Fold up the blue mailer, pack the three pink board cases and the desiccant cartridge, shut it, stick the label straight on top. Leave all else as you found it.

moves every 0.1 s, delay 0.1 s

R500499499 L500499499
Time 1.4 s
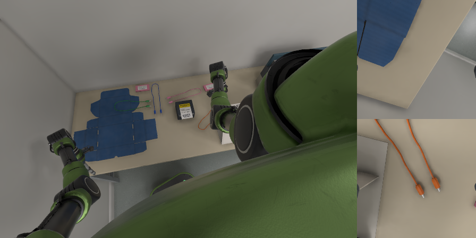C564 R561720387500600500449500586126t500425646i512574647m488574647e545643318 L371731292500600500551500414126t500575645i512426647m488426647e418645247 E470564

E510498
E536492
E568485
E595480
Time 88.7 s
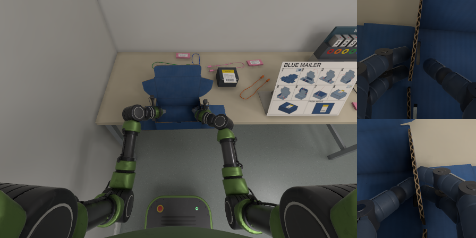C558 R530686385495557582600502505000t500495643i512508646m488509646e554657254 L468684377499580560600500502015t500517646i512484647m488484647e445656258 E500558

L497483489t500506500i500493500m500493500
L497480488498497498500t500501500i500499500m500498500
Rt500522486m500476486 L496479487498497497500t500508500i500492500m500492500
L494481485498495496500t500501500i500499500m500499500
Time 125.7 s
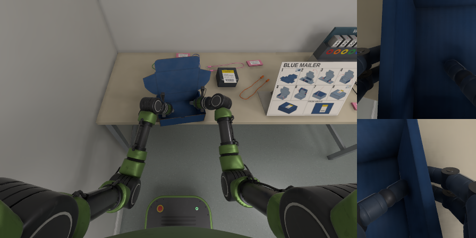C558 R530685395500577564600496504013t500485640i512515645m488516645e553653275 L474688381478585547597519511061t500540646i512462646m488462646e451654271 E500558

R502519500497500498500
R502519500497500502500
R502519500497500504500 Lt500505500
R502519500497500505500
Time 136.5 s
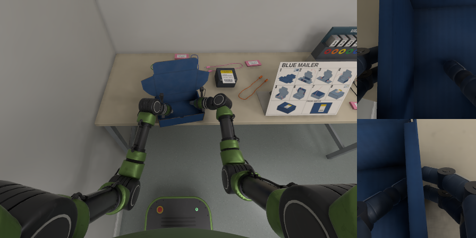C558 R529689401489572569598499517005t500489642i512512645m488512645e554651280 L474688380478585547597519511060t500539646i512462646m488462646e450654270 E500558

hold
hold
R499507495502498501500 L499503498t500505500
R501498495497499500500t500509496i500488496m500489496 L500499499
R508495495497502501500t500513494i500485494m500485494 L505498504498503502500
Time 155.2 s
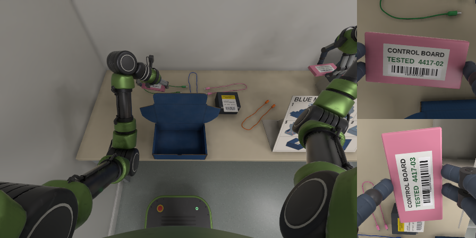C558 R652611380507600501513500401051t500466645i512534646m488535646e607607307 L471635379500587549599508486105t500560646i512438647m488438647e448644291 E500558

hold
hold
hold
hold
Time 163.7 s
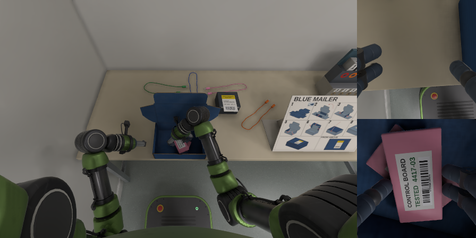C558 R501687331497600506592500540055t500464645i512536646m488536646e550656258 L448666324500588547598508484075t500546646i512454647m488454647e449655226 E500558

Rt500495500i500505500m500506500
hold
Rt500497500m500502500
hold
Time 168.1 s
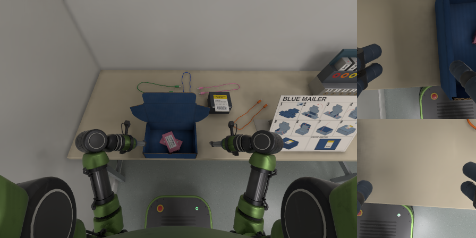C558 R552667323500588547598491515099t500441645i512558647m488558647e550655226 L448667324500588547598508484075t500546646i512454647m488454647e450655226 E500558

B499457500
B498454501
B498450501
B498446501
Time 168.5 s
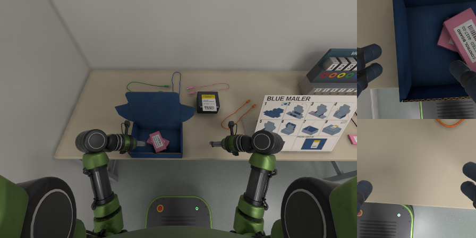C558 R552667323500588547598492515099t500441645i512558647m488558647e550655225 L448667324500588547598508484075t500546646i512454647m488454647e450655226 E500558

B498442501
B498439501
B498436501
L501499499 B498433501
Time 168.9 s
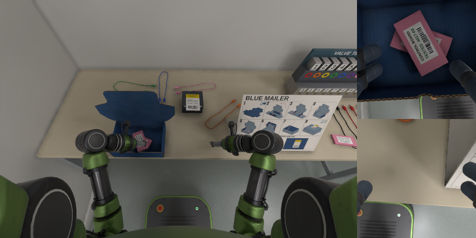C558 R552667323500588547598492515099t500441645i512558647m488558647e550655226 L448667324500588547598508484075t500546646i512454647m488454647e449655226 E500558

B497431501
B497429501
B497427501
B498424501
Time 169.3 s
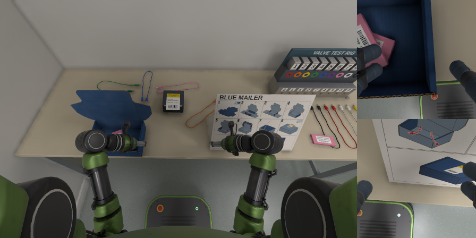C558 R552667323500588547598492515099t500441645i512558647m488558647e550655226 L448666324500588547598508484075t500546646i512454647m488454647e449655226 E500558

B498423501
B498422501
B497421501
B497420501
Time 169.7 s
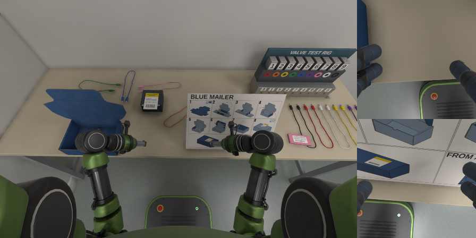C558 R552667323500588547598492515099t500441645i512558647m488558647e546655226 L448666324500588547598508484075t500546646i512454647m488454647e445655226 E500558

B497420502
B497420502
B497420501
B497420501
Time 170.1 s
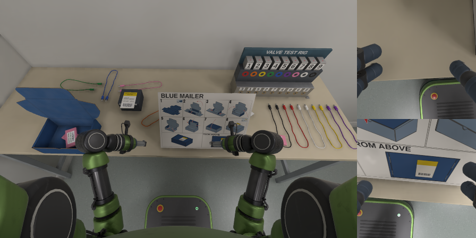C558 R552667323500588547598492515099t500441645i512558647m488558647e550655226 L448666324500588547598508484075t500546646i512454647m488454647e449655226 E500558

B498421501
B498422501
B498423501
B497425501
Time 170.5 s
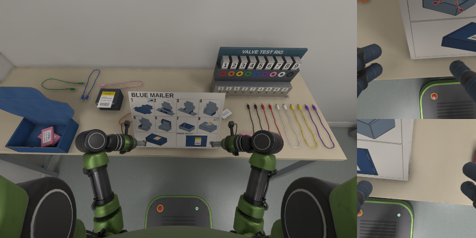C558 R552667323500588547598492515099t500441645i512558647m488558647e550655226 L448666324500588547598508484075t500546646i512454647m488454647e449655226 E500558

B497427501
B497430501
B498432501
B498434501
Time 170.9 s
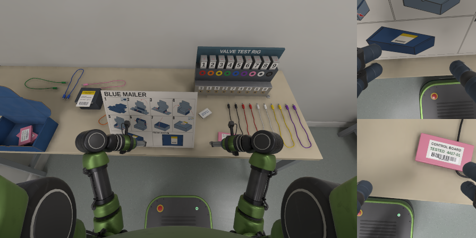C558 R552667324500588547598492515099t500441645i512558647m488558647e549655226 L448666324500588547598508484075t500546646i512454647m488454647e449655226 E500558

B498437501
B498440501
B498444501
B498447501
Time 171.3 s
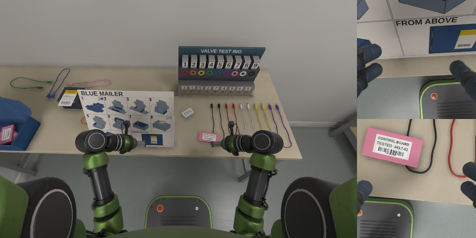C558 R552667323500588547598492515099t500441645i512558647m488558647e549655226 L448666324500588547598508484075t500546646i512454647m488454647e449655226 E500558

B498451501
B499455501
B499459501
B499463500
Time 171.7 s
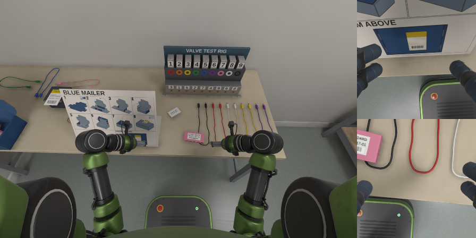C558 R552667324500588547598492515099t500441645i512558647m488558647e549655226 L448666324500588547598508484075t500546646i512454647m488454647e449655226 E500558

B499467500
B499472500
B499476501
B499481501
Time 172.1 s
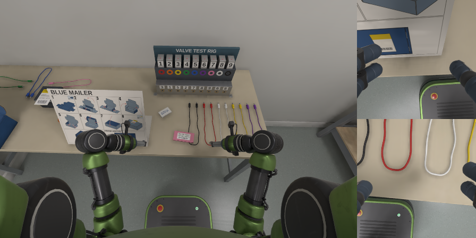C558 R552667323500588547598492515099t500441645i512558647m488558647e549655226 L448666324500588547598508484075t500546646i512454647m488454647e449655226 E500558

B499486500
B500491500
B500495500
hold
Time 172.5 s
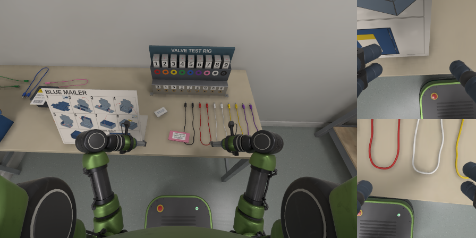C558 R552667324500588547598492515099t500441645i512558647m488558647e549655226 L448666324500588547598508484075t500546646i512454647m488454647e449655226 E500558

hold
hold
hold
hold
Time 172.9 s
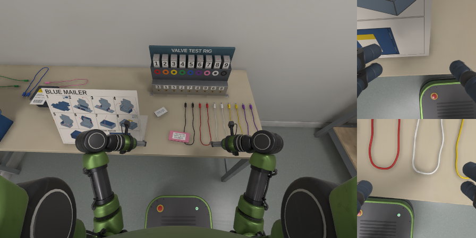C558 R552667323500588547598492515099t500441645i512558647m488558647e550655226 L448666324500588547598508484075t500546646i512454647m488454647e449655226 E500558

L505490500498500499500t500503500i500497500m500497500
L511482500495499499500t500505500i500496500m500496500
L522476501494499498500t500506500i500494500m500494500
L532476502493498498500t500504500i500496500m500496500
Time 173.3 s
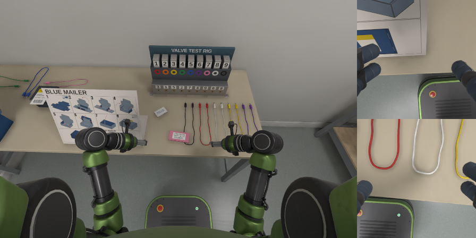C558 R552667323500588547598492515099t500441645i512558647m488558647e550655226 L450663324501590544599507485082t500550646i512451647m488451647e447656230 E500558

L542479504492499498500t500506500i500494500m500494500
L549483506491500498500
L554488509490501498500t500506500i500494500m500494500
L557492511490501499500
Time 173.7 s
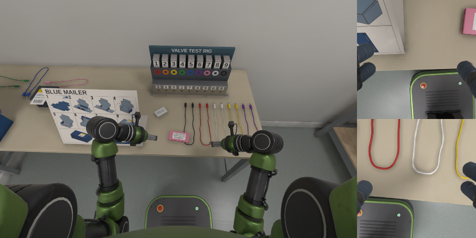C558 R552667323500588547598492515099t500441645i512558647m488558647e550655226 L464657326502593536599504485094t500556646i512445647m488445647e444657240 E500558

L558495514490501499500t500506500i500494500m500494500
L557499516491500499500
L554504518491500499500t500507500i500493500m500493500
L550508519491500499500
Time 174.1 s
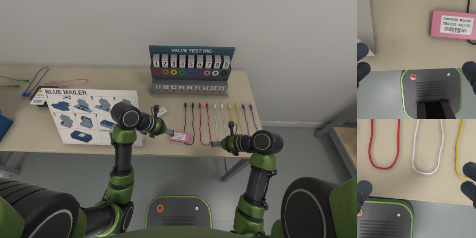C558 R552667323500588547598492515099t500441645i512558647m488558647e550655225 L482657330502597526599502484106t500562646i512439647m488439647e447657254 E500558

L544513520492500500500t500506500i500493500m500493500
L538518521492500500500t500504500
L531525520492500500500t500506500i500494500m500494500
L525531519492499500500
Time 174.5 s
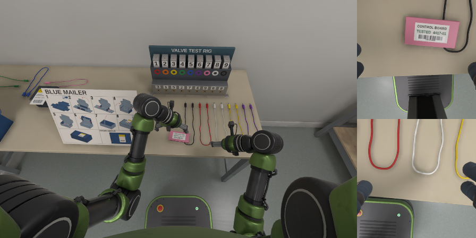C558 R552667323500588547598492515099t500441645i512558647m488558647e550655225 L494662337502599516599501484121t500569646i512431647m488431647e451655263 E500558

L517539515492499501500t500506500i500495500m500495500
L511543511493499501500
L506535506495500501500
hold
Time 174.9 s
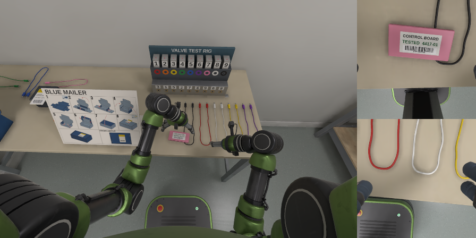C558 R552667323500588547598492515099t500441645i512558647m488558647e550655225 L499674341501600508599500485126t500575646i512426647m488426647e453654266 E500558

hold
hold
hold
hold
hold
